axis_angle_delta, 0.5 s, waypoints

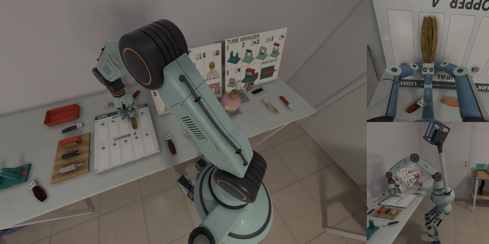R 516 124 32, -8 2 -100, 74 67 -5, 20, tips 0 -20 145, 17 12 145, -11 7 143. Base. Camera 27 165 597, 39 -34 -86, -66 -75 0

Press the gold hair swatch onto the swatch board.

position: 0.0 0.0 1.9; rotation: 0.17 -0.76 -0.62 0.2; gripper: 2.7; thumb: 0.0 -0.5 0.1; index: 0.4 0.2 0.1; middle: -0.4 0.2 0.1
base: 0.0 0.0 0.0
